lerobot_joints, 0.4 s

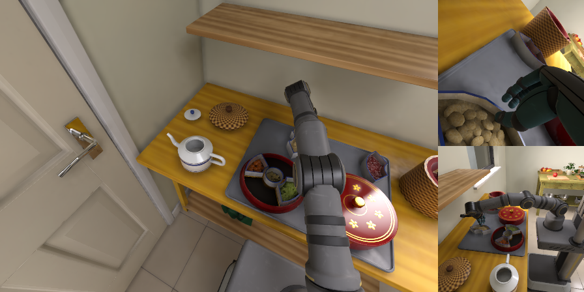R joints -27 63 -15 38 -22 92 110, 591 100 873, 0 0 -100, -1 -100 0, 16, tips 13 25 105, 18 53 106, 3 54 105. Torso joints 473. Base. Camera 8 193 1439, 56 28 -78, 45 -89 0
{"j1.pos": -26.7, "j2.pos": 63.0, "j3.pos": -14.8, "j4.pos": 38.4, "j5.pos": -21.5, "j6.pos": 92.3, "j7.pos": 110.3, "grip.pos": 20, "thumb_x.pos": 12.8, "thumb_y.pos": 24.9, "thumb_z.pos": 104.7, "index_x.pos": 17.6, "index_y.pos": 53.4, "index_z.pos": 105.6, "middle_x.pos": 3.4, "middle_y.pos": 53.9, "middle_z.pos": 105.3, "t1.pos": 473.3, "forward.pos": 0.0, "left.pos": 0.0, "turn_left.pos": 0.0}

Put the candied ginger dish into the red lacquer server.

{"j1.pos": -26.9, "j2.pos": 63.2, "j3.pos": -14.8, "j4.pos": 40.1, "j5.pos": -21.4, "j6.pos": 90.5, "j7.pos": 111.2, "grip.pos": 20, "thumb_x.pos": 12.8, "thumb_y.pos": 24.7, "thumb_z.pos": 104.7, "index_x.pos": 17.6, "index_y.pos": 53.6, "index_z.pos": 105.7, "middle_x.pos": 3.4, "middle_y.pos": 54.1, "middle_z.pos": 105.4, "t1.pos": 473.3, "forward.pos": 0.0, "left.pos": -0.1, "turn_left.pos": 0.0}
